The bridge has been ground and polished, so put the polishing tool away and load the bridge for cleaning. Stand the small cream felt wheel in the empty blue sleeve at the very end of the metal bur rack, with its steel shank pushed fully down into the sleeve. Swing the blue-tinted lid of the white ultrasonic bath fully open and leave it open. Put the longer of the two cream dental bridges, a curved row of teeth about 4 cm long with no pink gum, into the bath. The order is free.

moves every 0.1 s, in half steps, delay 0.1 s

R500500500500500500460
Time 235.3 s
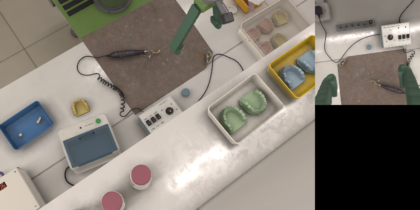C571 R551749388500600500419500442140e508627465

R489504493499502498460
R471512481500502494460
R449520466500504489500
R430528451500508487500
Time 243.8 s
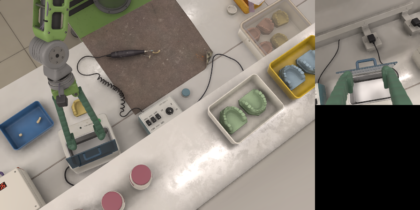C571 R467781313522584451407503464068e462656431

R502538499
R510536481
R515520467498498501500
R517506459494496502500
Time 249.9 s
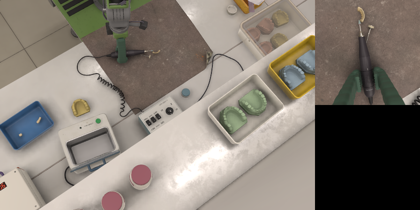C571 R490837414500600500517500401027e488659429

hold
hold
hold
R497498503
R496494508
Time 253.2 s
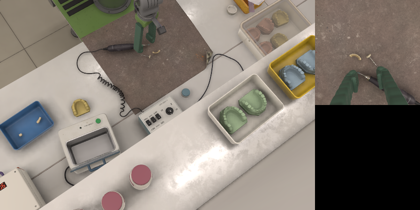C571 R516828422499600500421500439044e509651440

R543504501499548498500
R532502501499536498500
R522500500499522498500
R511500500500510500500
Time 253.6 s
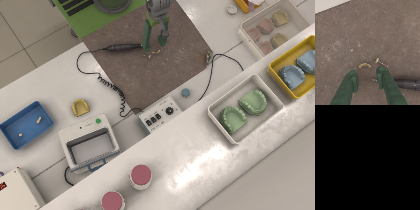C571 R524829422500600500407500463044e514652442

R504500500500504500500
hold
hold
R498516501
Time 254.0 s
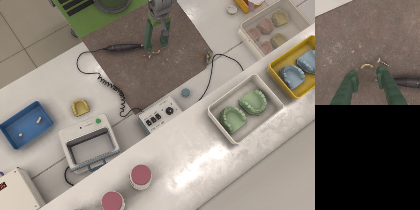C571 R524829422500600500406500465044e515652442

R498530501500498500500
R500534500
R499530498
R501522497
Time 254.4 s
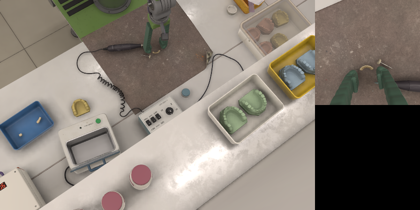C571 R524836422500600500407500464044e516658438

R502514495
R504508492
R502508493
hold
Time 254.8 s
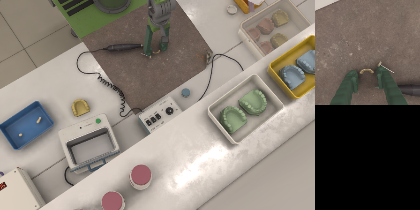C571 R525838421500600500407500464044e517660437

R501504497
R501504497500500500490
R501504497500500500490
R501504497500500500490
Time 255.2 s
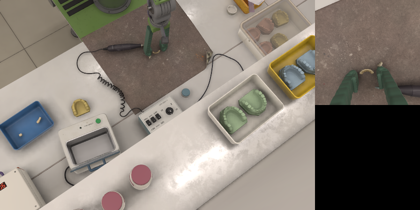C571 R525838421500600500407500464044e517660437

hold
hold
hold
R499504498500502500490
R500504500500500500496
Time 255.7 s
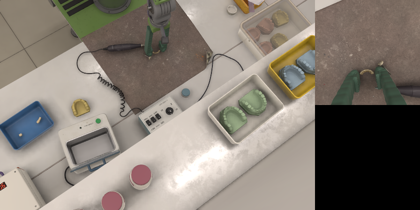C571 R525838421500600500407500464034e517660437

R500504500500500500500
hold
hold
hold
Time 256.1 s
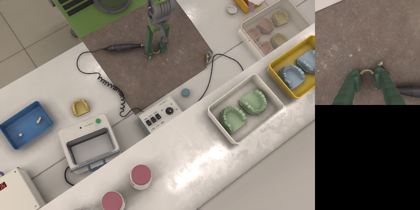C571 R525838421500600500407500464033e517660437

hold
R495486493
R492466484
R486442475497500499500
R482426468495498498500
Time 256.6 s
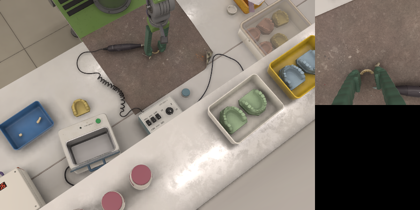C571 R523831418501600499407500464032e513654439

R478414465497498497500
R476410460497498497500
R474412452495500498500
R469420445496500500500
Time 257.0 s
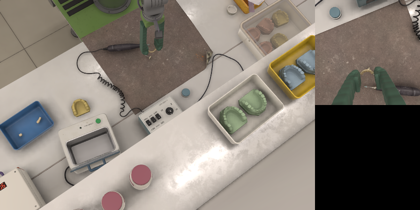C571 R518811409503600495407501463032e503639447

R460436434496502500500
R456452423
R452470418497504499500
R450482412497504499500
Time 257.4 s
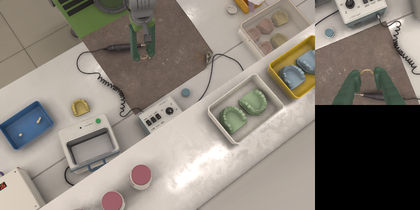C571 R509800393505600493406502465032e493636449

R447490409497504499500
R447492409
R447494409496502500500
R447492409494502500500
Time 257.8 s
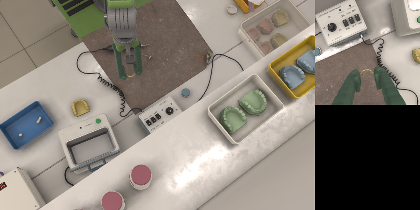C571 R497798373506599492406503467032e485642441

R447492409493500498500
R447492409
R447494409493498498500
R448494408491498499500
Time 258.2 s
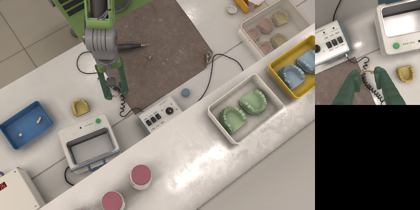C571 R485796353508599489406503466032e478650434

R447492409491498499500
R447492409491498499500
R449494410489496500500
R451494414489494500500
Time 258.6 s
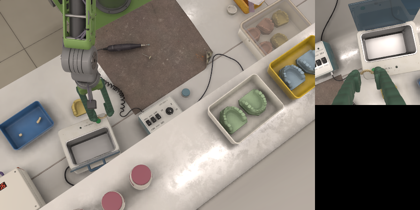C571 R474795333509598484407503464032e471661427

R459500426489496500500
R468512437492498501500
R480528452492498501500
R490542461494498500500
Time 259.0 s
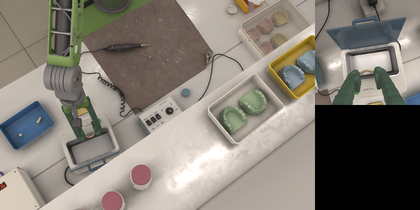C571 R466797319510598480408501461032e467674422

R500558470
R506570476
R508570482
R505560485
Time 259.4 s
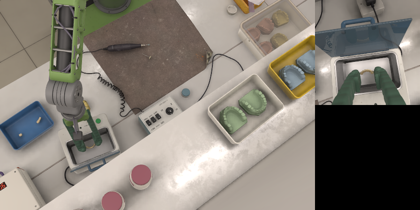C571 R467811314510597479408501460032e467689418

R504548488
R503540490
R502532495
R503526497498500501512
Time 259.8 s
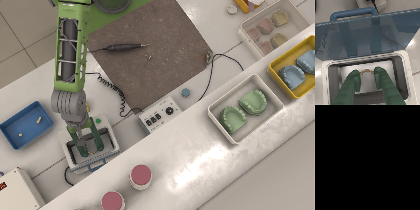C571 R467820312510597479408501460032e467698416

R501514497
hold
R500500500
hold
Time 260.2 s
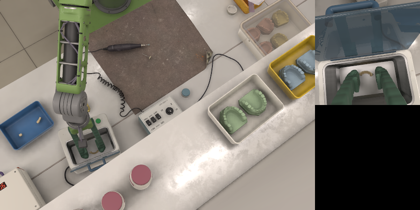C571 R468822311509597478408500460044e468699416

hold
hold
hold
R498478505
R495452510
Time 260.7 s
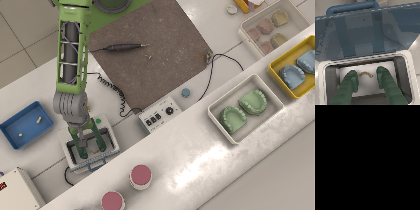C571 R468821312509597478408500460044e468697416

R493428515
R493420520
R493418522
R497424525502498499478
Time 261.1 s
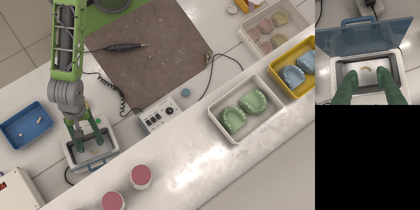C571 R466804316509597477408500461044e467680420

R504442535504498500500
R515462546509498501500
R530482562512496504500
R541498576515492505500
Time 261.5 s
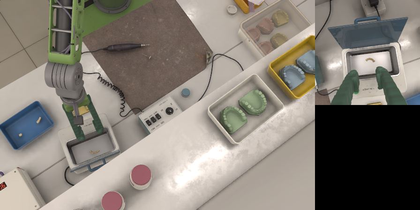C571 R469795326509598481409500459032e469666425

R552510592518490508500
R558514604521490509500
R562514609519488510500
R563514611519486510500
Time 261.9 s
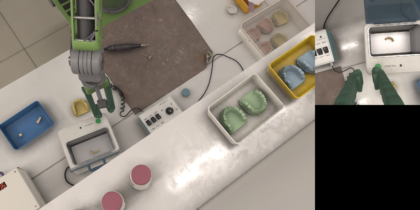C571 R481797347503600493412499452022e478657430

R561516612519484510500
R561516612519482510500
R563514611517482511500
R562514609517480511500
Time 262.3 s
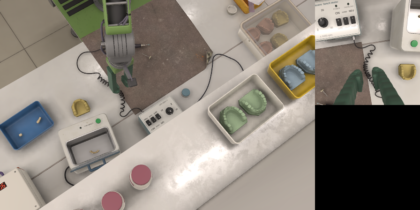C571 R495800372495600505419499441022e489649436

R562516609514478510500
R560518608514476510500
R554522599515476511500
R549534584513478512500
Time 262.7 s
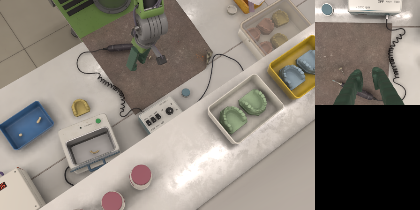C571 R508804395485598512431498427022e502647441

R539550571512480510500
R531560559512482508500
R524568547509486507500
R522568537509488507500
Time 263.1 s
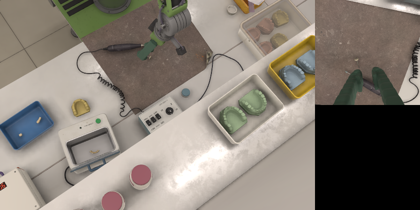C571 R515817408475595517442499419022e515655439

R515554529507490506500
R511536519503492503500
R504516509
R501506504
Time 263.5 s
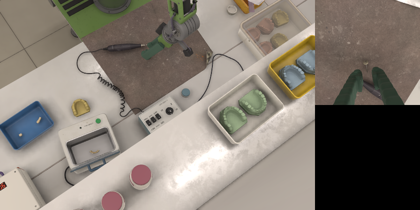C571 R518825413471594518447500415022e521663438

hold
R500500500
hold
hold
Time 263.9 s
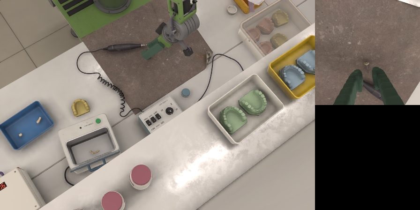C571 R518825413471594518447500415022e520662438

R500516500
R500532500
R499538498
R501534497
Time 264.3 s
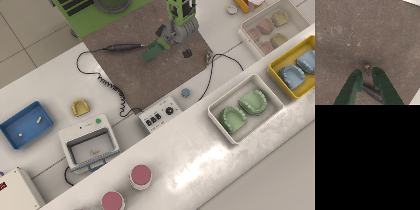C571 R517831413471594519447500415022e521667435

R500526500
R500520500500502500500
R499516498
R500514500
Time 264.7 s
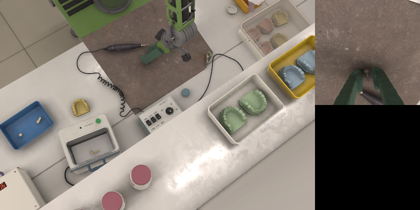C571 R517836412471594519446500416022e522671434

hold
hold
hold
R502502499500500500490
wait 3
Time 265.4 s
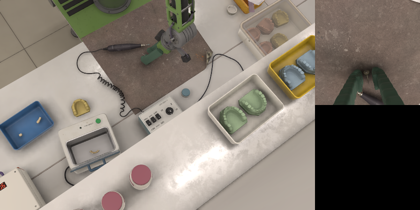C571 R517837413471594519446500416022e522672434

hold
hold
hold
hold
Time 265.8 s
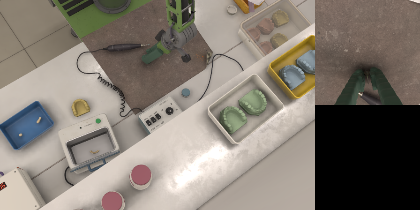C571 R518837412471594519446500416013e522672434

R500488500496502495500
R500470500490506491500
R500450500486510486500
R504442499483512483500
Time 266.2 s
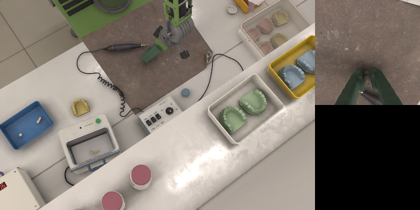C571 R518831412478597513442498418013e519663436

R514444493480512482500
R526452488480510480500
R542466480479508478500
R556478473479506478500
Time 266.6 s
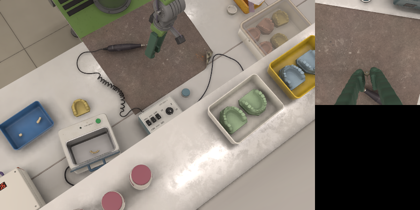C571 R523820410494600498436495423013e513648444

R571486467477506479500
R582492463474504476500
R586494461473502474500
R588494461475502473500
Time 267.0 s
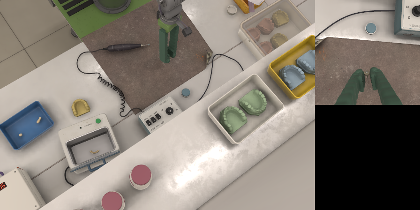C571 R540818402510597480432492427013e516646447

R590494462475504473500
R592494461473504474500
R592494459472504472500
R592494459474502471500
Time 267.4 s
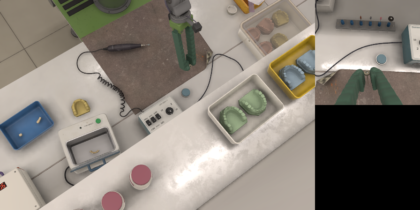C571 R560816393527588461428492431013e523651447

R592492459474502471500
R590492460472502472500
R588492461472502472500
R586492461475502473500
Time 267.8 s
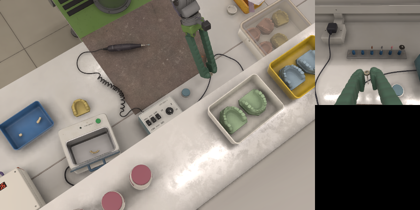C571 R580814384543572445426493433013e532660446

R580494463475502473500
R573496466476500475500
R560504471480500480500
R548512475485500484500
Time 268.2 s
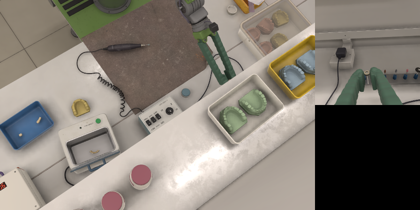C571 R595813377553554435424495435013e540674445

R537522478489500489500
R526530479493500494500
R519536482
R515538484
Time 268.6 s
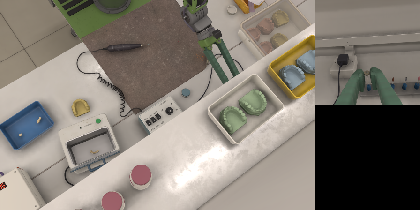C571 R602819372555548432424496435013e543685443

R511534485
R508526488
R506514493
hold
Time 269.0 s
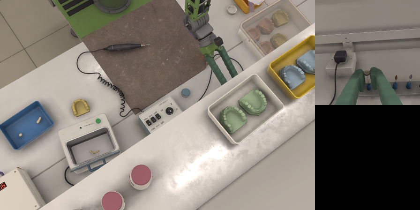C571 R604825369555548432424496435013e544691442

R500500500
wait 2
R500500500499500498500
R498500501
R497502499
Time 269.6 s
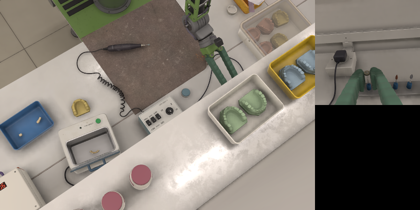C571 R604825370556547432424496435013e544692442

R499502498500498500500
hold
hold
hold
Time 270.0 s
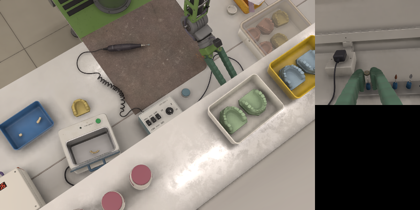C571 R604825369556547432424496435013e544692441

hold
hold
R501498502497500499500
hold
R501502502497500499500
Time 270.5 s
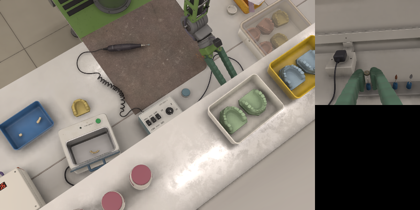C571 R604825369557546432424496435013e544692441

hold
hold
hold
hold
R500502500
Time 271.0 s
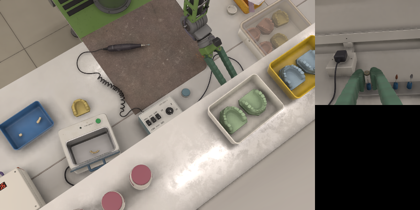C571 R604825370557546431424496435013e544693441

R500504500
R500504500
R500504500
R498508501
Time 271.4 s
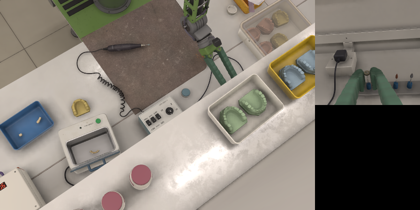C571 R604826370557546431424496435013e544694441

R500510500
R500508500
R500506500
R500508500
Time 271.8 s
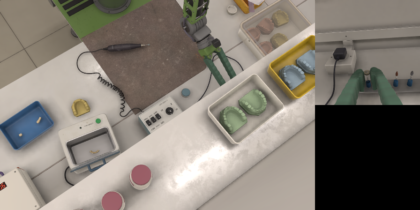C571 R604828370557546431424496435012e544696441

R500508500
R500506500
hold
hold
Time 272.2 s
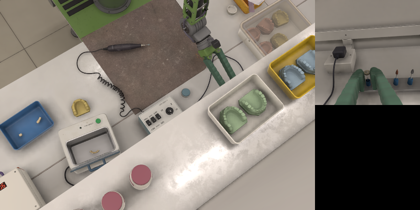C571 R604829370557546431424496435012e544697441

hold
hold
R500502500
hold
